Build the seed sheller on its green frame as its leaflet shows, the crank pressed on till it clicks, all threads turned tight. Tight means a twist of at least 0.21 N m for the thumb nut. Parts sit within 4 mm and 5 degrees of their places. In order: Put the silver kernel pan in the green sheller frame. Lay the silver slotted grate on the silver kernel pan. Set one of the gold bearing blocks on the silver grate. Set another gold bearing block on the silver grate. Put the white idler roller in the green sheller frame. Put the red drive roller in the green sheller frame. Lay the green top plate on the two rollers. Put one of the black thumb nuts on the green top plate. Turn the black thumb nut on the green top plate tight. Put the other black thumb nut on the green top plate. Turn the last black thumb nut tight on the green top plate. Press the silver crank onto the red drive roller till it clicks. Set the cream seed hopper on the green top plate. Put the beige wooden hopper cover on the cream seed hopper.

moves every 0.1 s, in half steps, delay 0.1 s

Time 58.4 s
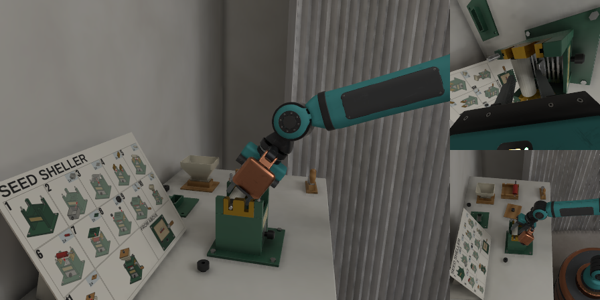C515 R508582445447584514581554478042

R539390494
R536392523500500498500
R535420574500500496500
R535468622499500494500
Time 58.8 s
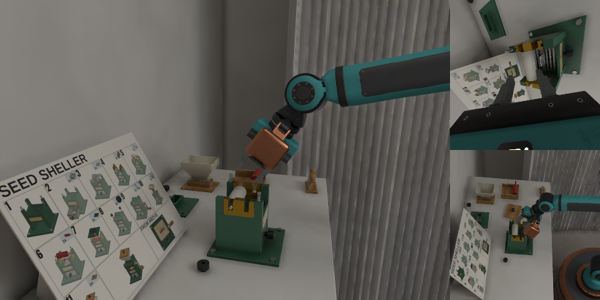C515 R514566445448584514581554478045

R534506652499500494500
R535528660499500494500
R537538662499500494500
R539544662499500492500
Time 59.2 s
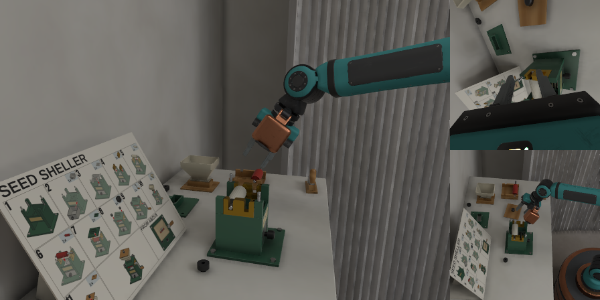C515 R519566469450586512583551478045

R539548660
R537548660501502494500
R537548658501502494500
R537550660501502492500
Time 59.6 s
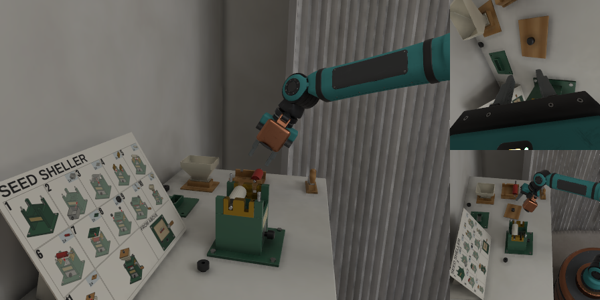C515 R525573495453588511585548478045

R537550658
R537552658501500494500
R535552658501500494500
R532554654501500494500
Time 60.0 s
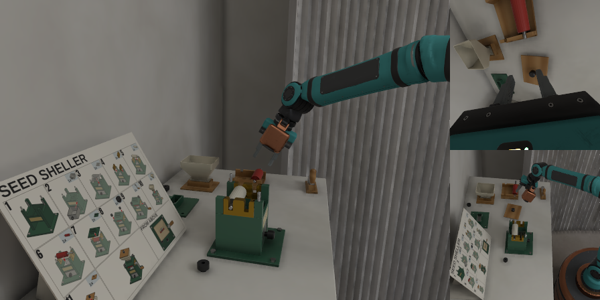C515 R531582520456589511586545478045

R529556643501502494500
R523550619
R514542586
R507530551
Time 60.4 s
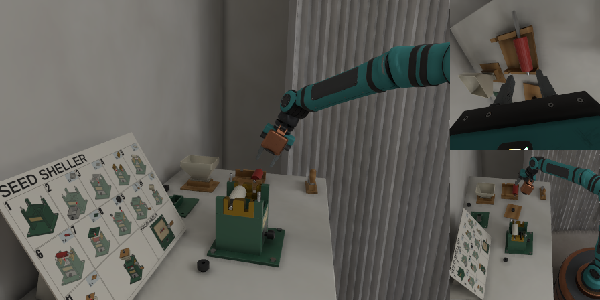C515 R536590543459590510587543477045

R502516522
hold
R502500502500500500500
R502498500
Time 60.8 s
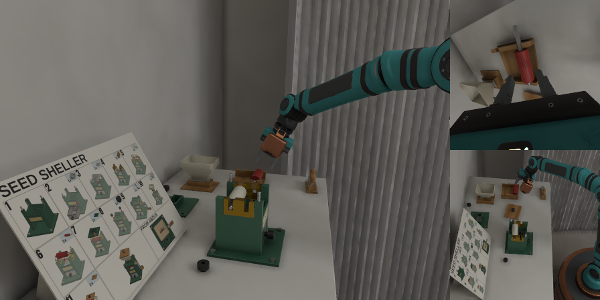C515 R536593548459591511588543477045

hold
R500498498
R496506500
R492518501
R484536504
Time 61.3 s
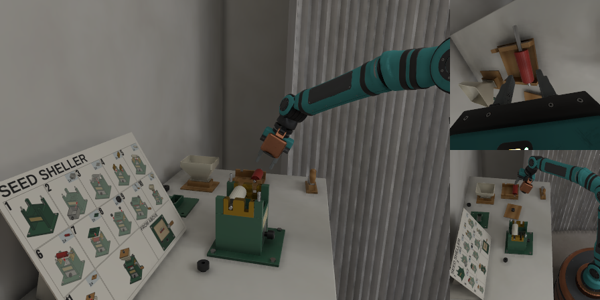C515 R536594548459591511588542477045

R477548506
R475552506
R478550504
R484538502
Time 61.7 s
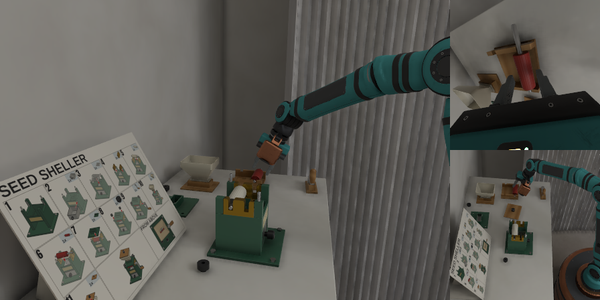C515 R532601549459591511588542477045

R488526501
R494512501
hold
R500500498
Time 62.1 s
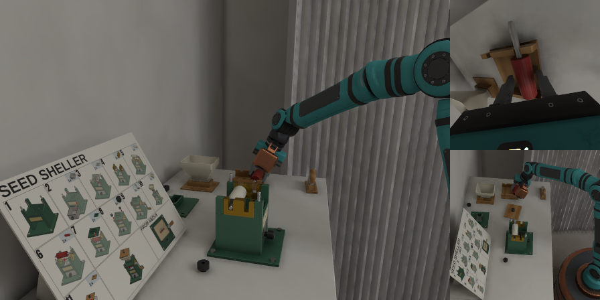C515 R530607550459591511588542477045

R502498498500500500460
R502498498500500500460
R502498498500500500460
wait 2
R500496498500500500463
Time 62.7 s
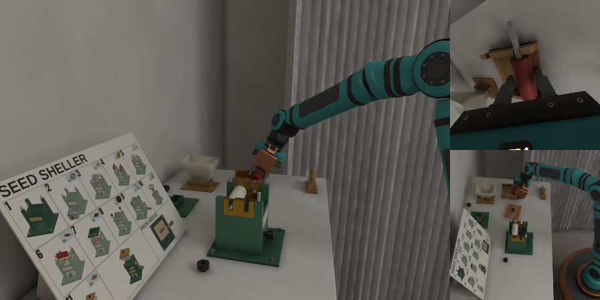C515 R530607550459591511588542477037

hold
hold
hold
hold
hold
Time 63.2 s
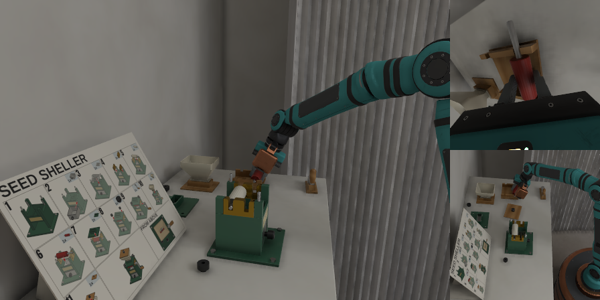C515 R530607549459591510588542477034

hold
hold
R502494498
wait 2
R502480498
R501462492
R497436466502500502500
R494418433501500506500
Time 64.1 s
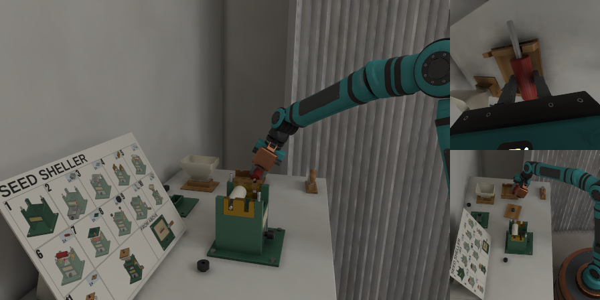C515 R529604549459591510588542477034

R488412394503500510500
R484412368504500516500
R480420351504500518500
R480426347504500520500
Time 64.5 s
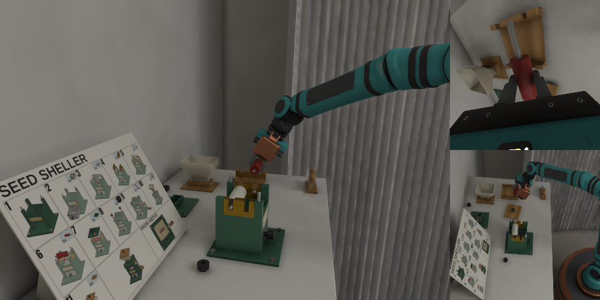C515 R527591533454588512585548477034

R480430344504500520500
R480432344504498520500
R481432342506498521500
R481432342506498521500
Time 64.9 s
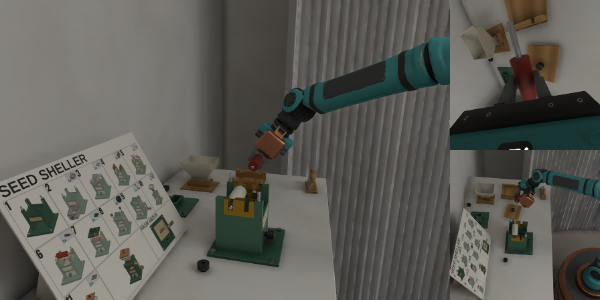C515 R523580508445582515579557479034

R479434339504500522500
R479434339504500522500
R479438337504500522500
R481442338504498520500
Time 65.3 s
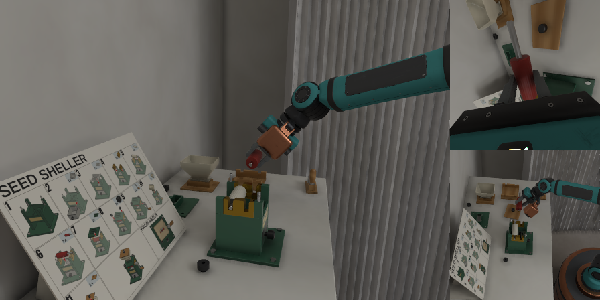C515 R520570482436575518572567481034

R479456335504498520500
R481474338504498520500
R482512354504498518500
R485544378503498514500
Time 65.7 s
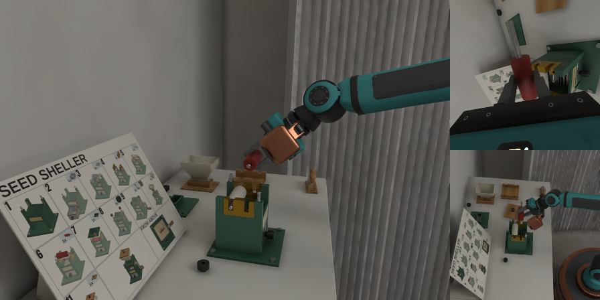C515 R516564456428567520564575483034

R491560421
R496556455
R500536482
hold
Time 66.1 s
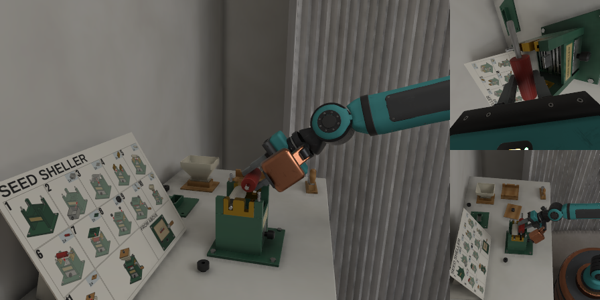C515 R514572443425563520561578484034

hold
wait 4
R502498502
hold
hold
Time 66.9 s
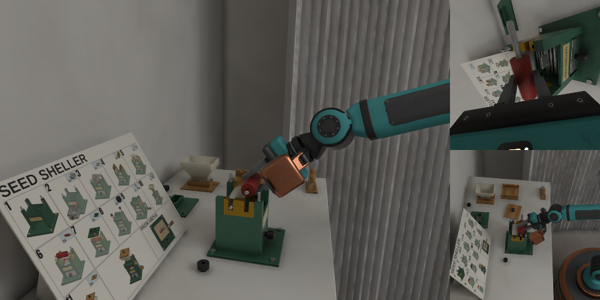C515 R514574443425563520561578484034

hold
R502506500
R502516500
R502528500
R502532500
